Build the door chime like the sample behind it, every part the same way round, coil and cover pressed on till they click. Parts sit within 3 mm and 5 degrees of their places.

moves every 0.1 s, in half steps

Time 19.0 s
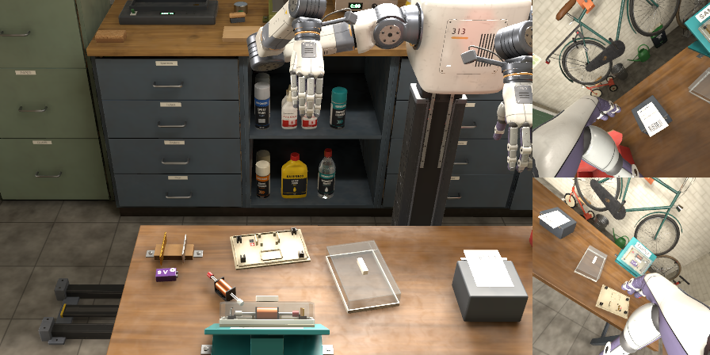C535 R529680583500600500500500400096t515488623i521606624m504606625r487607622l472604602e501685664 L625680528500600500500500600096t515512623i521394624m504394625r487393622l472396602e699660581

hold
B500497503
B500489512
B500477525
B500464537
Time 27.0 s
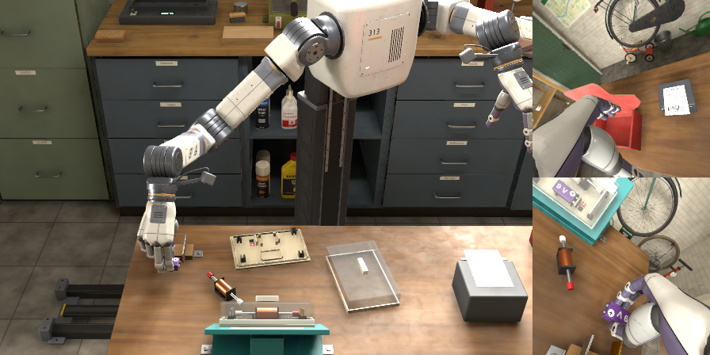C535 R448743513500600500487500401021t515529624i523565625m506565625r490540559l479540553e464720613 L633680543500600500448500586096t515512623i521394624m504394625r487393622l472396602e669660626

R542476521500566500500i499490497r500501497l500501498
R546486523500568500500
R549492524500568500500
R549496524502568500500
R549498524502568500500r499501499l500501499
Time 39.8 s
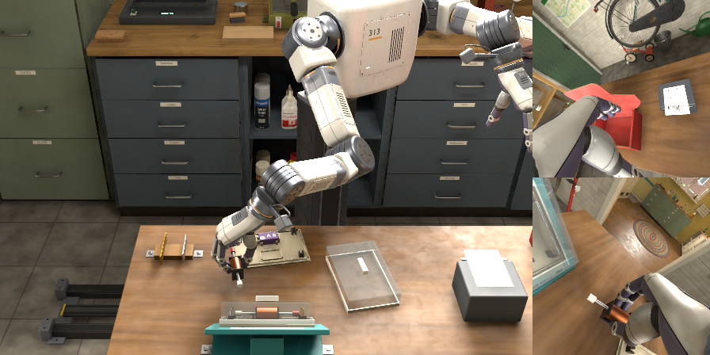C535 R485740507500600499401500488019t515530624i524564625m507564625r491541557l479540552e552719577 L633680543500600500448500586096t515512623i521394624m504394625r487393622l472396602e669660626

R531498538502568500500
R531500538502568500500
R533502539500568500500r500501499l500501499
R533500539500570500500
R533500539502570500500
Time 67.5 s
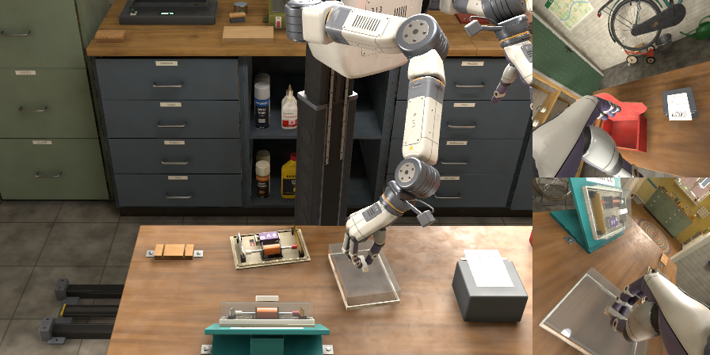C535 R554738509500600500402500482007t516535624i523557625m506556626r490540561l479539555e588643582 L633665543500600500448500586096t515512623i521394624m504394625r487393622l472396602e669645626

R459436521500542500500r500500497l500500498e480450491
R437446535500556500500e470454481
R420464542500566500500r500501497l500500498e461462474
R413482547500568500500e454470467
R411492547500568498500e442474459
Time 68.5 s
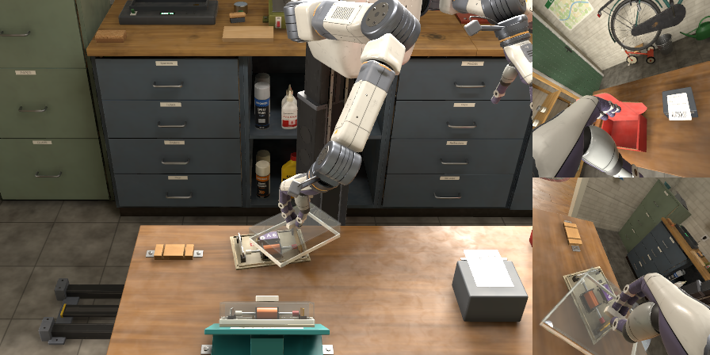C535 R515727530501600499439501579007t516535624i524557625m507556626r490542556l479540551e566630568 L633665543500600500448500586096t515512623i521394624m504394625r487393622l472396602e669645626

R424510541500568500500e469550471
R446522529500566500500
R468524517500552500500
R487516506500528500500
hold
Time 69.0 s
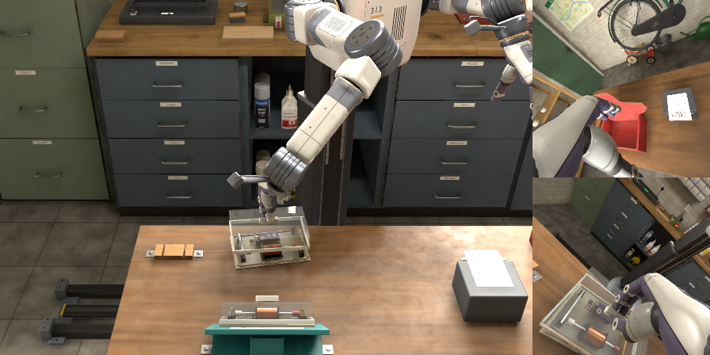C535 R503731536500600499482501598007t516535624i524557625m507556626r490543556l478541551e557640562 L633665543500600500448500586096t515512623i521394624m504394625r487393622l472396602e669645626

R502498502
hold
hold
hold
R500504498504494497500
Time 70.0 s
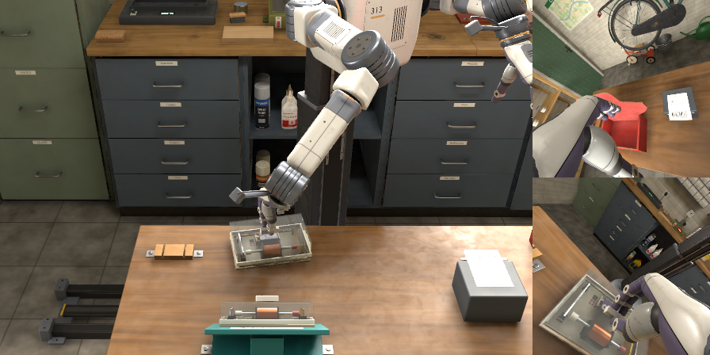C535 R503739536502600502477499597007t516535624i524557625m507556626r490543556l478542551e556645560 L633665543500600500448500586096t515512623i521394624m504394625r487393622l472396602e669645626

R500510500
R502504502
hold
R500504500
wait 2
R500508500
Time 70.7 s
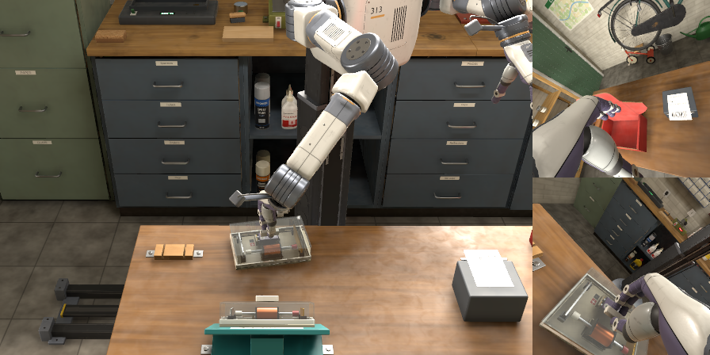C535 R503740536502600501477499597007t516535624i524557625m507556625r490543556l478542551e556646560 L633665543500600500448500586096t515512623i521394624m504394625r487393622l472396602e669645626

R500514500
R500518500
R500522498
R500526498
R500530498
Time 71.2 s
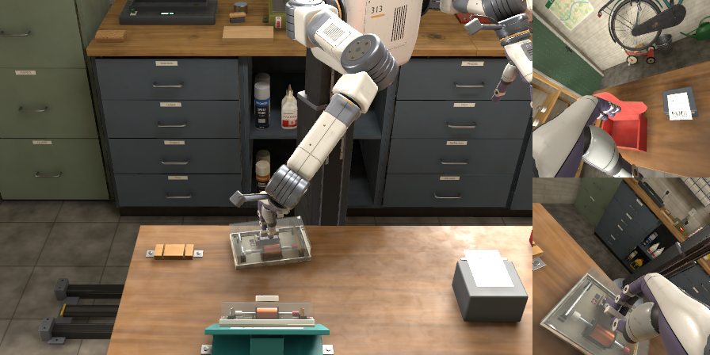C535 R503741536501600501477500597006t515534624i524557625m507555625r490543556l478542551e556648560 L633665544500600500448500586096t515512623i521394624m504394625r487393622l472396602e669645626

R500530500
hold
hold
R500516498t501514496i499495498m499494498
R500502498t500505499i500498499m500498499
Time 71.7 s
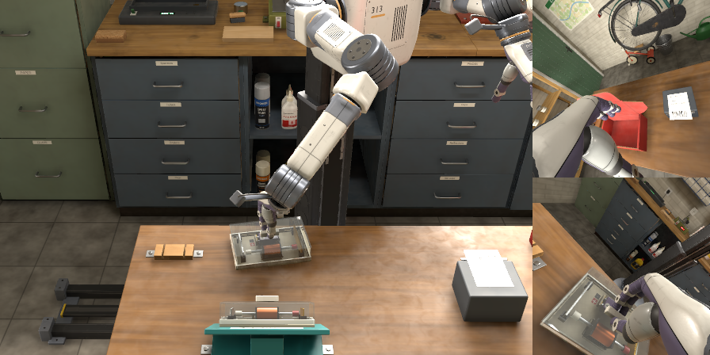C535 R503741536501600500477500597006t515534624i524556625m507555625r490543556l478542551e556648560 L633665544500600500448500586096t515512623i521394624m504394625r487393622l472396602e669645626

R500500498t500499500i500501500m500501500
R500498500e496492499
R500484500t500497500i500502500m500502500
R500466500t500496500i500504500m500504500
R498444500t500489500i500513500m500514500r500498504l500498504
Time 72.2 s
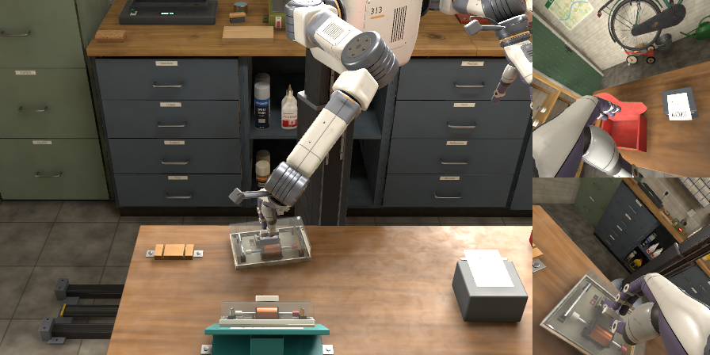C535 R503737536502600501477499597013t515531624i524560625m507559625r490543556l478542551e556644561 L633665543500600500448500586096t515512623i521394624m504394625r487393622l472396602e668645626

R494428501t500492500i500511500m500512500r500499504l500499503e506450509
R484414503r500498507l501498506e502440512
R469410507r500500504l501500503e491440510
R446426515498500502500r500500503l500500503e485456505
R424446519r500500502l500500502e469468497
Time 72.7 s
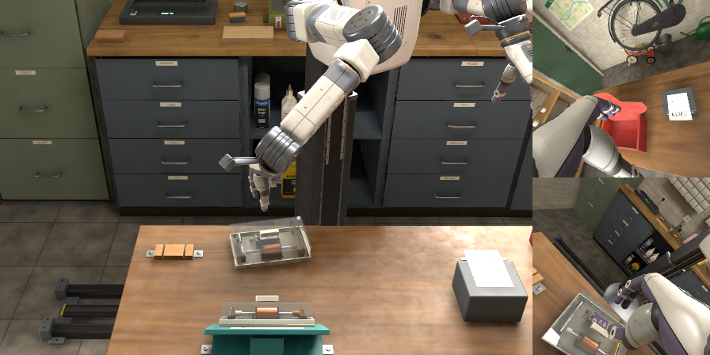C535 R497717538501600500477500597032t515523624i524570625m507570625r490541563l478540557e556631563 L633665543500600500448500586096t515512623i521394624m504394625r487393622l472396602e669645626

R410474521r500500502e453488487
R408490519500500502500e446500483
R422500517r500500502l500500501e463518484
R445502513r500499501e480526487
R473502507r500499501e493520493
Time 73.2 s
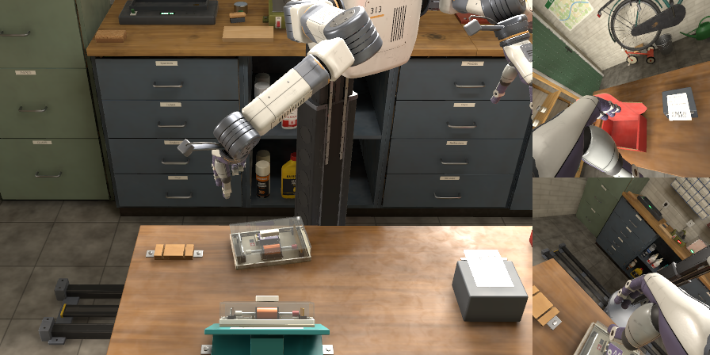C535 R476714542501600500477500597032t515523624i524570625m507571625r490541566l478540559e546632560 L633665543500600500448500586096t515512623i521394624m504394625r487393622l472396602e669645626

R492500501l501499501e500508498
hold
hold
hold
hold
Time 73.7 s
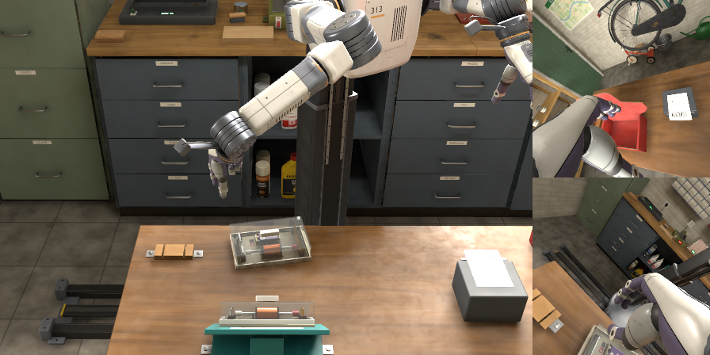C535 R475714543500600500477500597032t515523624i524570625m507571625r490540566l479539560e546633559 L633665543500600500448500586096t515512623i521394624m504394625r487393622l472396602e669645626

hold
hold
hold
hold
hold
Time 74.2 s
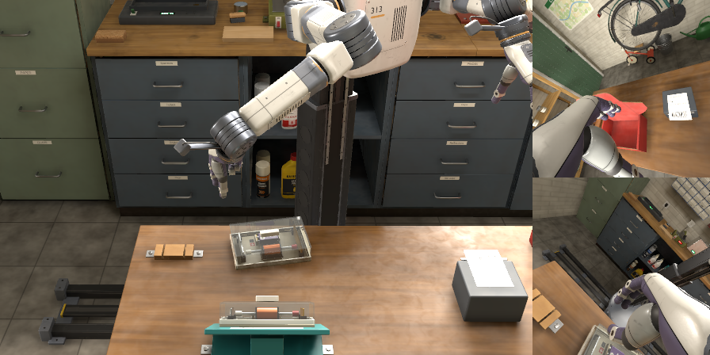C535 R475714543500600500477500597032t515523624i524570625m507571625r490540566l479539560e546633559 L633665543500600500448500586096t515512623i521394624m504394625r487393622l472396602e669645626

hold
hold
hold
hold
hold
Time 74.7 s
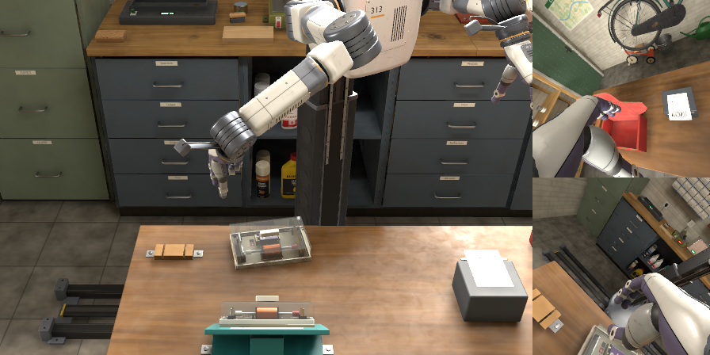C535 R475714543500600500477500597032t515523624i524570625m507571625r490540566l479539560e546633559 L633665543500600500448500586096t515512623i521394624m504394625r487393622l472396602e669645626

done
